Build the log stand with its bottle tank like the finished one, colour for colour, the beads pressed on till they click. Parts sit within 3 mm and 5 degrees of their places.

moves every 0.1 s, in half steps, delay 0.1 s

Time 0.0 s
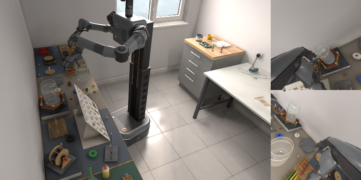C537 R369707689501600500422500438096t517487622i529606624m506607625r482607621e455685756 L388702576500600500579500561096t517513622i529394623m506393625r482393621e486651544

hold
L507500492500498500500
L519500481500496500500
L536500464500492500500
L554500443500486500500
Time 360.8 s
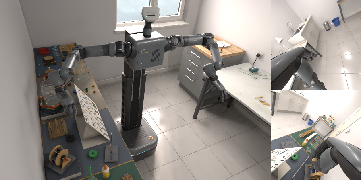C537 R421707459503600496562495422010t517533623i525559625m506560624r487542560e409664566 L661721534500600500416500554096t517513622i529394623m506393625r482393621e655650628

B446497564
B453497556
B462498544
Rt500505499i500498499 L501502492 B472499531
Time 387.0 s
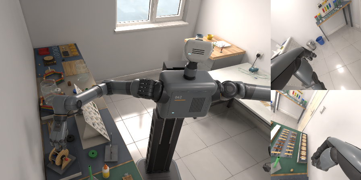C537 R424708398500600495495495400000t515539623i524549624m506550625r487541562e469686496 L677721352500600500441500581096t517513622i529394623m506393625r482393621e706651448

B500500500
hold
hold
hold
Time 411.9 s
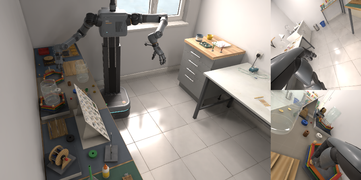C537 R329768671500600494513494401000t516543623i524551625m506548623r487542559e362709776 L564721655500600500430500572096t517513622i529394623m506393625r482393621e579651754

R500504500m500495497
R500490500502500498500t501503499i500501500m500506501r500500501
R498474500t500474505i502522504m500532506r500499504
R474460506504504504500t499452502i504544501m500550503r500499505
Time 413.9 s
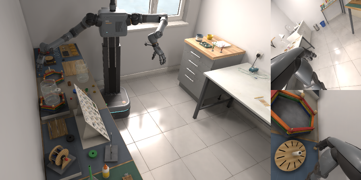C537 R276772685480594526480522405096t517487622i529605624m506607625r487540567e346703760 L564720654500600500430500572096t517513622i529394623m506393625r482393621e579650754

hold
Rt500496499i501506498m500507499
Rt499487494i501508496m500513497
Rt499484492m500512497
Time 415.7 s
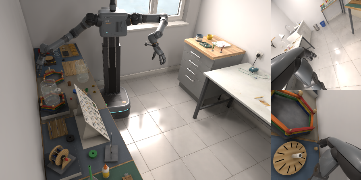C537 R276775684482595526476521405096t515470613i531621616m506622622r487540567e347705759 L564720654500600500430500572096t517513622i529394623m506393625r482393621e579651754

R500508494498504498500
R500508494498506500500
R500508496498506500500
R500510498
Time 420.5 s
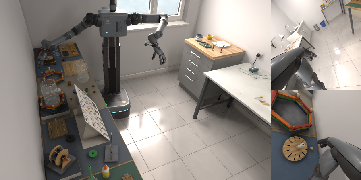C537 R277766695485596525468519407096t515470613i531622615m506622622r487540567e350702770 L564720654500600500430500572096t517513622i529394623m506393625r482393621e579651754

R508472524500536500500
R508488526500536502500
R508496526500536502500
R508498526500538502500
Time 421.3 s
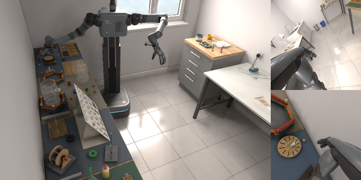C537 R280758706498596528425517436096t515470613i531622615m506622622r487540567e359707775 L564720654500600500430500572096t517513622i529394623m506393625r482393621e579651754

R497502518500538502500
R495502516500536502500
R493500514500536502500
R489500513500536500500
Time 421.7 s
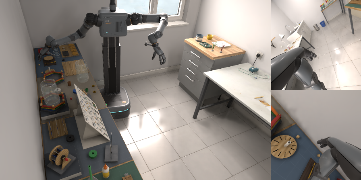C537 R280758710505596527410516460096t515470613i531622615m506622622r487540567e361711772 L564720654500600500430500572096t517513622i529394623m506393625r482393621e579651754

R485500511500536500500
R482500507500536502500
R480500507500538502500
R478500505500538502500
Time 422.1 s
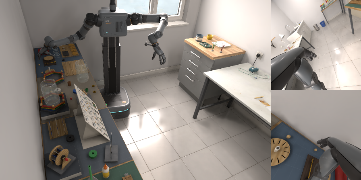C537 R277759712512596525402515486096t515470613i531622615m506622622r487540567e360713766 L564720654500600500430500572096t517513622i529394623m506393625r482393621e579651754

R476500504500536502500
R474500502500536502500
R472502502500536502500
R472506502500536502500
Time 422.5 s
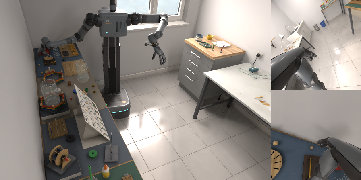C537 R272759713517596520402514514096t515470613i531622615m506622622r487540567e357715758 L564720654500600500430500572096t517513622i529394623m506393625r482393621e579651754

R474510502500536502500
R476518502498536502500
R478528501498532502500
R484540501500522502500
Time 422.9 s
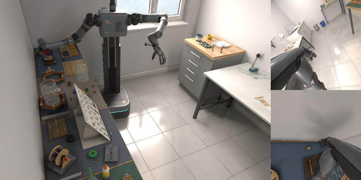C537 R267761713521597515409513540096t515470613i531622615m506622622r487540567e353714749 L564720654500600500430500572096t517513622i529394623m506393625r482393621e579651754

R492548501502512502500
R498546502500504500500
R500536500
R500520500
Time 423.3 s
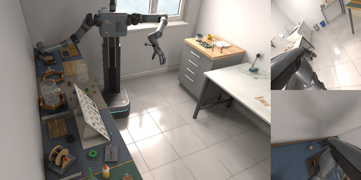C537 R264770713522597512415513551096t515470613i531622615m506622622r487540567e352715743 L564720654500600500430500572096t517513622i529394623m506393625r482393621e579651754

hold
hold
R500500500
R498504502502498500500
R498506504502496498500
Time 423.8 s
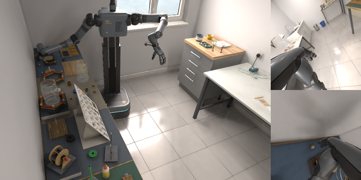C537 R264773713522597512414513550096t515470613i531622615m506622622r487540567e352715742 L564720654500600500430500572096t517513622i529394623m506393625r482393621e579651754

R498508504502494498500
R496510502502494498500
R496510502502494498500
R496508502502494498500
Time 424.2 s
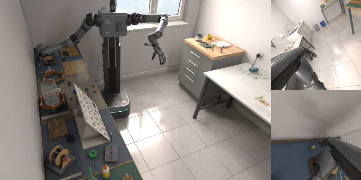C537 R264775714523596515413513547096t515470613i531622615m506622622r487540567e351714742 L564720654500600500430500572096t517513622i529394623m506393625r482393621e579651754

R498510504502494498500
R498510504500494498500
R496510504500494498500
R496510504502494498500
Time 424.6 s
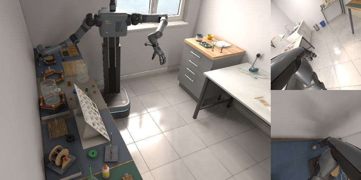C537 R263777715523596517411514543096t515470613i531622615m506622622r487540567e351714742 L564720654500600500430500572096t517513622i529394623m506393625r482393621e579651754

R498510502
R500510502
R500510500
R500512500
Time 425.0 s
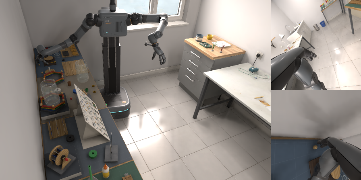C537 R263779715524595518410515541096t515470613i531622615m506622622r487540567e351714742 L564720654500600500430500572096t517513622i529394623m506393625r482393621e579651754

R500510500
R500510500
R500512500
R500512500
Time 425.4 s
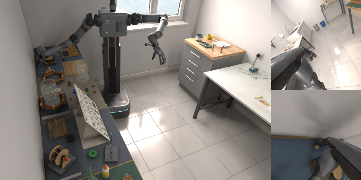C537 R263782715524595518410515541096t515470613i531622615m506622622r487540567e351714741 L564720654500600500430500572096t517513622i529394623m506393625r482393621e579651754

R500510500
R500510500
R500500500m500501500
R500498500m500502500
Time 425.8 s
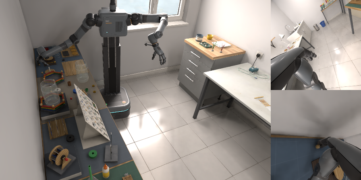C537 R263783715523596518410514541096t515470613i531622615m506621621r487540567e351714740 L565721654500600500430500572096t517513622i529394623m506393625r482393621e579650754

hold
Rm500500501
Rm500499500
hold
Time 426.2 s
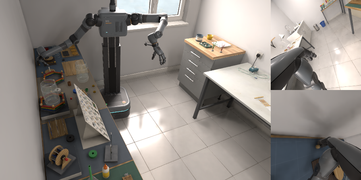C537 R262783715524595518410515541096t515470613i531622615m506623622r487540567e351714740 L564720654500600500430500572096t517513622i529394623m506393625r482393621e579651754

R502500500
R508498496
R516498493
R519498489
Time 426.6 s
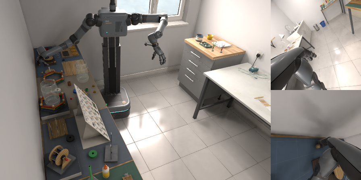C537 R263783715524595518410515541096t515470613i531622615m506622622r487540567e351714740 L564720654500600500430500572096t517513622i529394623m506393625r482393621e579651754

R521498489
R519500487
R519502489
R519500487
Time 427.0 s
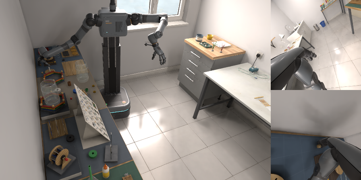C537 R268783712524595518410515541096t515470613i531622615m506622622r487540567e354716742 L564720654500600500430500572096t517513622i529394623m506393625r482393621e579651754

R519500487
R519500489
R513500491
hold
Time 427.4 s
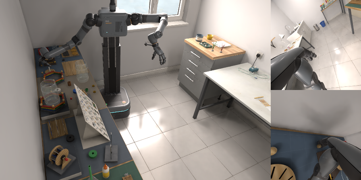C537 R272783710524595518410515541096t515470613i531622615m506622622r487540567e356718742 L564720654500600500430500572096t517513622i529394623m506393625r482393621e579651754

hold
hold
R498492502
R496482502
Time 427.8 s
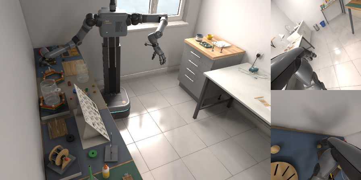C537 R273783709524595518410515541096t515470613i531622615m506622622r487540567e356718742 L564720654500600500430500572096t517513622i529394623m506393625r482393621e579651754

R496470502
R498462502
R500468500
R500478500
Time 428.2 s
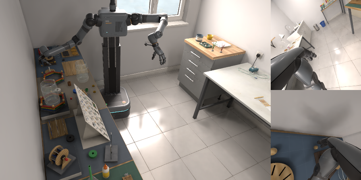C537 R272777710524595518410515541096t515470613i531622615m506622622r487540567e356718744 L564720654500600500430500572096t517513622i529394623m506393625r482393621e579651754

hold
R500496500
hold
R500500500
Rt502520510i499488507m500483503
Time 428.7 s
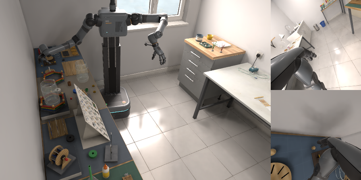C537 R272774710524595518410515541096t515470613i531622615m506622622r487540567e356718744 L564720654500600500430500572096t517513622i529394623m506393625r482393621e579651754

R496502500500500502500t502525510i497476509m500477503
R492502503498504506500t501525508i497476508m500478502
R488502507497508510500i498485503m500487501
R485504511495512512500t500511500i499489500m500489500
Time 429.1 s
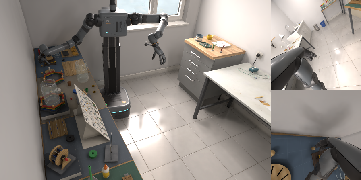C537 R271774710522596517410513542091t517493623i528600624m506600624r487540567e356718744 L564720654500600500430500572096t517513622i529394623m506393625r482393621e579651754

R481506511495512514500t500511500i499489500m500488500
R481506509495512514500t500511500i499489500m500488500
R481506509495514514500t500513500i499488500m500488500
R481506511495514514500t500512500i499489500m500488500
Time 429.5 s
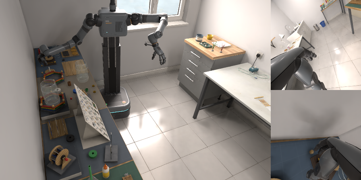C537 R267775712514598512413506549062t517507624i527586625m506585625r487540567e356718744 L564720654500600500430500572096t517513622i529394623m506393625r482393621e579651754

R481504509495512514500t500510500i499488500m500488500
R483504509495512514500t500509500i499495500m500495500
R483506509495514514500t500502500i499495500m500496500
R483506509495512514500t500503500
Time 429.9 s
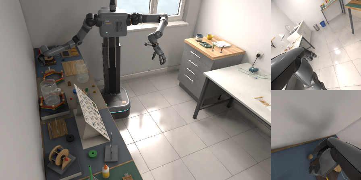C537 R262777714504600507418499558035t517520624i526572625m506571625r487540567e357718744 L564720654500600500430500572096t517513622i529394623m506393625r482393621e579651754

R486504507495508512500i500497499m500498499
R490502507497506508500t501511498i499493499m500494498r500500498
Rt500501500i500499500m500499500r500501500
Rt500499500i500501500r500500501
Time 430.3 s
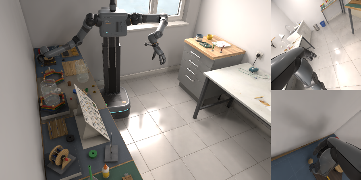C537 R259778715496600504423495564027t517525623i525568624m506568624r487540566e357719744 L564720654500600500430500572096t517513622i529394623m506393625r482393621e579651754

Rt499497501
Rm500501500
Rm500501500
R498504500
R498508500500502500500
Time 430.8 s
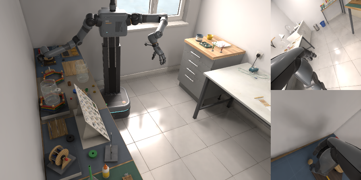C537 R259778715496600504423495564028t517524624i525568624m506569624r487540567e357719744 L564720654500600500430500572096t517513622i529394623m506393625r482393621e579651754

R498510500
R498510502
R498512502
R498510502
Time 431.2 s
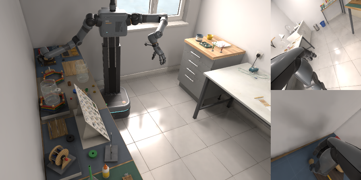C537 R258780715496600504424495564028t517524624i525568624m506569624r487540567e357718743 L564720654500600500430500572096t517513622i529394623m506393625r482393621e579651754

R500510502
R500510500
R500512500
R500512500
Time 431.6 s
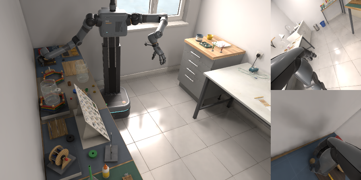C537 R258782716496600504424495564028t517524624i525568624m506569624r487540567e357718742 L564720654500600500430500572096t517513622i529394623m506393625r482393621e579651754

R500512500
R500510500
R500500500
hold
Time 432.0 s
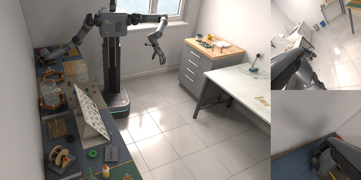C537 R258784716496600503424495564028t516524624i525568624m506569624r487540567e356718741 L564720654500600500430500572096t517513622i529394623m506393625r482393621e579650754

hold
hold
hold
hold
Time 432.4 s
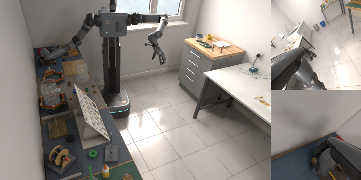C537 R258784716496600504424495564028t516524624i525568624m506569624r487540567e356718741 L564720654500600500430500572096t517513622i529394623m506393625r482393621e579651754

R502500498t501503499m500498500
Rt500506499i499494500m500495500
R502500498t500505500i499491500
Ri500496500m500495500
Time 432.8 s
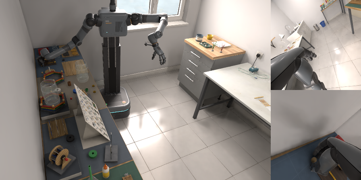C537 R258784715496600504424495564024t517527623i525567624m506567625r487540567e357719741 L564720654500600500430500572096t517513622i529394623m506393625r482393621e579651754

Rt500503500i500496500m500495500
Rt500504500
Rt501504499m500499499r500500499
Rt501509497i500496498m500497498r500500497
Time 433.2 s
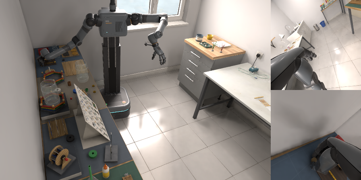C537 R258784715496600504424495564013t517531624i525561625m506561625r487540567e357719741 L564720654500600500430500572096t517513622i529394623m506393625r482393621e579651754

Rt501510497i500494498
Ri499493498m500497499r500500497
R500498500r500500497
R500484500t501507498r500500497
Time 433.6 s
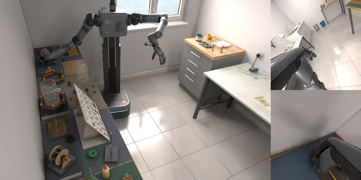C537 R258784715496600504424495564010t516534623i525561624m506559623r487540564e357719741 L564720654500600500430500572096t517513622i529394623m506393625r482393621e579651754

R500464500t502506498i500494498r500500497
R500436500m500499500r500500497
R502412500t502506499
R508400495r500501498
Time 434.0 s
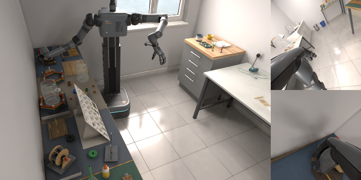C537 R258776715496600503424495564010t517533623i525560624m506559623r487540560e357719743 L564720654500600500430500572096t517513622i529394623m506393625r482393621e579651754

R519406485500496500500t501508498m500498499r500501498
R542438463502492500500
R565470444502488500500r500501499e524514506
R576490431500486500500e530518502
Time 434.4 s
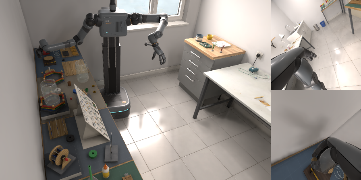C537 R263757711495600504422494562010t516533623i525560624m506558623r487541557e359719747 L564720655500600500430500572096t517513622i529394623m506393625r482393621e579651754

R580498429500484498500e532520498
R582502429500484498500
R580502429500484500500
R580502429500484500500
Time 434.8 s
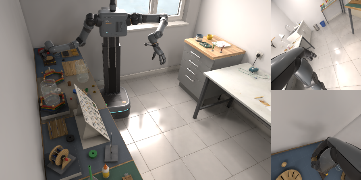C537 R280756696495600503415494553009t516534623i525560624m506558623r487542557e366723747 L564721654500600500430500572096t517513622i529394623m506393625r482393621e579651754

R578502431500486498500
R578504433500486498500
R572510435500486500500e519508487
R553528453500490500500
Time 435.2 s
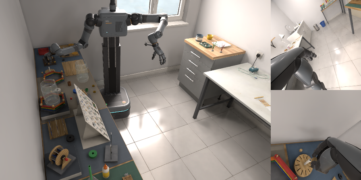C537 R298756681495600502410494543009t516534623i525560624m506558623r487542557e372727743 L564720654500600500430500572096t517513622i529394623m506393625r482393621e579651754

R530544472500494498500
R513546489500496498500
R504538498
R500522500
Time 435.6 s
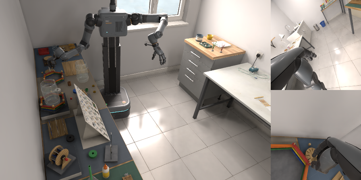C537 R306764674495600502408494538009t516534623i525560624m506558623r487542557e375728742 L564721654500600500430500572096t517513622i529394623m506393625r482393621e579650754

hold
hold
hold
hold
hold
